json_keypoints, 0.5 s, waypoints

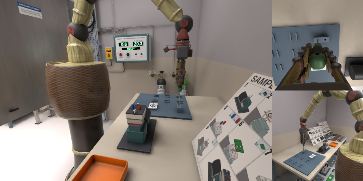R 637 -192 175, 0 0 -100, -22 -98 0, 30. Camera 426 -908 336, -4 96 -28, 100 3 -3
{"arm": {"points": [637.4, -191.7, 294.6, 642.3, -167.1, 174.6, 631.4, -216.1, 174.6]}}

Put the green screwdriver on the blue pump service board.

{"arm": {"points": [636.6, -191.7, 286.9, 638.3, -181.8, 166.9, 633.9, -201.4, 166.9]}}
